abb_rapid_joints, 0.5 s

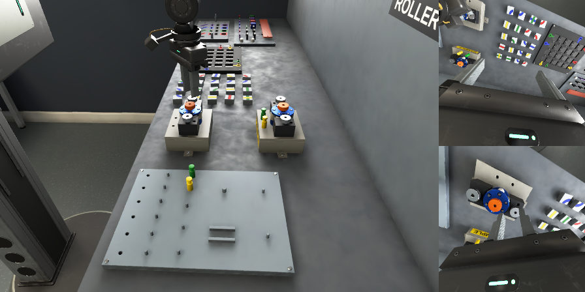R joints 103 -7 -109 80 -72 16 145, 516 35 110, 0 0 -100, -54 84 0, 31. L joints 132 15 -130 76 -75 46 143, 590 230 331, 0 0 -100, 0 100 0, 110. Torso joints 758. Base. Camera 573 -646 449, 2 79 -62, 100 -3 -2
T_ROB_R: MoveAbsJ [103.0,-7.3,-108.9,79.7,-72.1,16.3,145.0], vmax, fine, tool0;
T_ROB_R: g_MoveTo 30.6;
T_ROB_L: MoveAbsJ [132.3,14.8,-130.4,76.2,-74.9,45.7,142.7], vmax, fine, tool0;
T_ROB_L: g_MoveTo 110.0;
Set_torso [758.0];
Set_base [0.0,0.0,0.0];

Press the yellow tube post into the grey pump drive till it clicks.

T_ROB_R: MoveAbsJ [106.7,10.5,-112.9,98.1,-68.0,13.4,118.3], vmax, fine, tool0;
T_ROB_R: g_MoveTo 23.6;
T_ROB_L: MoveAbsJ [132.2,15.1,-130.3,76.6,-74.7,45.4,142.9], vmax, fine, tool0;
Set_torso [759.4];
